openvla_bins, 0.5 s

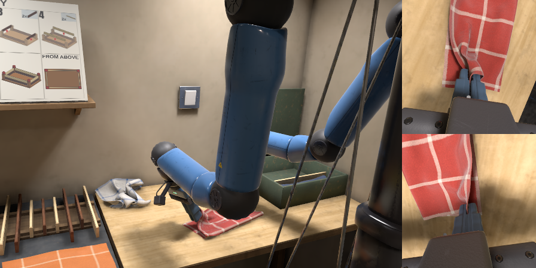R 133 225 1191, 1 100 3, -66 -2 75, 2. L -16 248 1031, 38 85 36, 63 5 -77, 6. Base. Camera 549, 5 -96 -26

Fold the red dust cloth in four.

126 132 131 123 129 125 0 119 138 137 113 138 116 1 128 128 128
